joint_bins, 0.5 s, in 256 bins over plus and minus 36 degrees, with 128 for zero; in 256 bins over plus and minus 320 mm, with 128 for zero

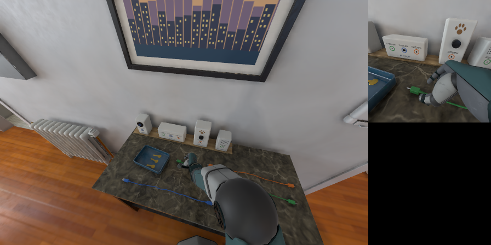R joints -87 46 110 -25 50, 59 620 38, -44 38 -82, 65 76 0, 20, tips 15 22 124, 15 71 125, 6 44 74. Torso joints 575. Base. Head 75 45. Camera -39 252 769, 18 68 -71, 97 -26 0

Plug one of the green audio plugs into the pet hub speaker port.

122 145 110 132 125 54 128 128 128 128 128 128 128 128 128 128 128 128 128 128 128
